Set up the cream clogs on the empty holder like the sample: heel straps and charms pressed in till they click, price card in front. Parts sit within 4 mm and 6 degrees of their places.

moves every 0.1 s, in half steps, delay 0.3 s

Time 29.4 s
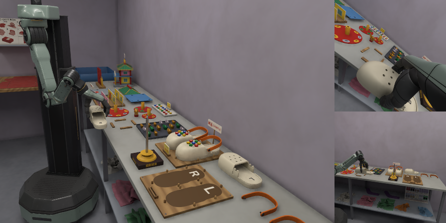C519 R398635604501600501590499544075t520511649i526604650m506605650r484602645e322625637

B516500507
B522500509
B528500511
B533500513
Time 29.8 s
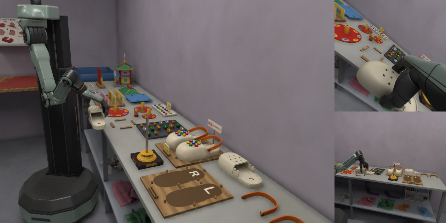C519 R398635602501600500590499544075t520511649i526604650m506605650r484602645e322625634

B538501516
B542501517
B547501517
B551501518
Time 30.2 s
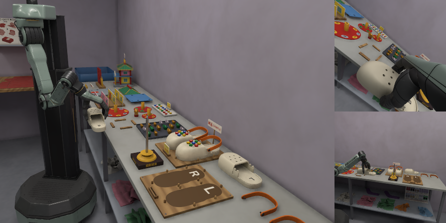C519 R400635593501600500588499547075t520511649i526604650m506605650r484602645e323625621

B554501520
R500500500 B556501521
Ri501492500m499497500 B559501523
Rt499515499i501491500m499495500 B561502524
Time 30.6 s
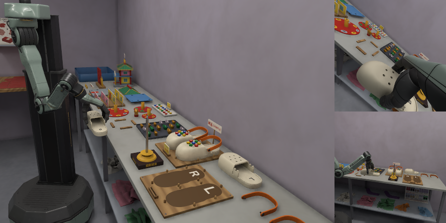C519 R404635577501600500585499552075t520511649i526604650m506605650r484602645e326625600

B563502525
B564501523
B564501522
B563502525
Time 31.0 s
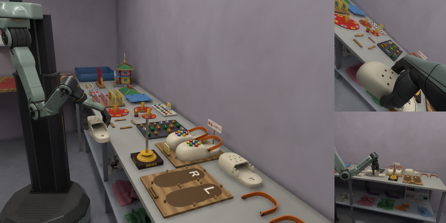C519 R411635560501600501581499559074t519511649i527604650m505604650r484602645e331625576

B562502525
B561501522
B559501521
B556501522
